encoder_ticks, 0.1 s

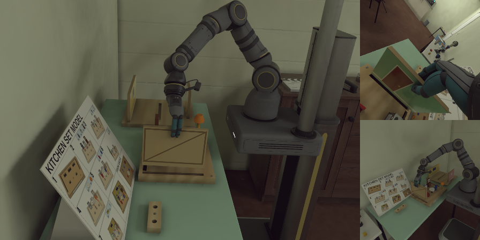R joints 16 32 54 104 9 36 -69, 404 297 156, 4 0 -100, -1 100 0, 8, tips 13 28 104, 18 48 105, 4 48 105. Torso joints 541. Base. Camera 445 1235 621, -5 -91 -41, -100 3 6
2227,2412,2666,3230,2152,2453,1265,8,13,28,104,18,48,105,4,48,105,541,0,0,2048

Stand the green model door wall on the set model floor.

2220,2429,2657,3240,2145,2429,1259,0,13,36,101,17,44,104,4,44,103,542,0,0,2048
